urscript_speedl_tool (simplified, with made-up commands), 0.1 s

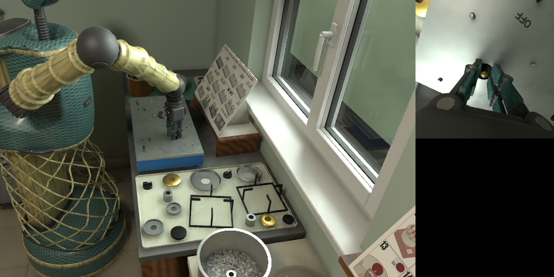R -98 901 1325, 0 100 1, -51 0 86, 22. Base. Camera 1006, 3 57 82, 100 -5 0

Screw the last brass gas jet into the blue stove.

speedl(in_tool([0.000, 0.000, 0.000, 0.02, 0.03, -2.03]), a=5)
rq_move(204)
set_base([0.000, 0.000, 0.00])
